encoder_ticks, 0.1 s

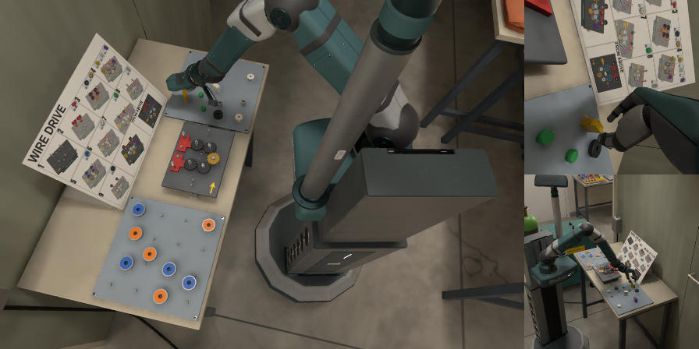R joints -60 49 103 -17 -43, 378 538 921, 49 3 -87, -6 100 0, 14, tips 15 26 125, 15 67 125, 6 43 74. Torso joints 728. Base. Camera -324 330 1827, 39 -5 -92, -2 -100 5
1360,2607,3215,1850,1560,14,15,26,125,15,67,125,6,43,74,728,0,0,2048

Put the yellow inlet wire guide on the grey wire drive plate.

1359,2643,3204,1819,1556,14,15,26,125,15,67,126,6,43,74,728,0,0,2048
